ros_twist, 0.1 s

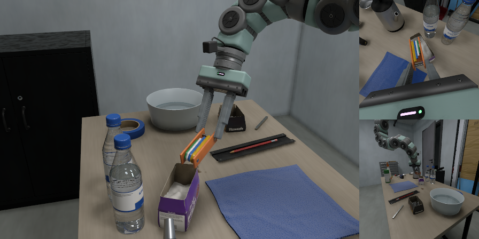R 236 243 928, -37 39 -84, 72 69 0, 36. Base. Camera -414 472 1284, 88 -22 -43, -24 -97 -1

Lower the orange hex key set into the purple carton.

twist: {linear: {x: -0.047, y: 0.016, z: -0.010}, angular: {x: -0.11, y: -0.08, z: 0.71}}
gripper: {position: 0.000}
cmd_vel: {linear: {x: 0.000, y: 0.000}, angular: {z: 0.00}}
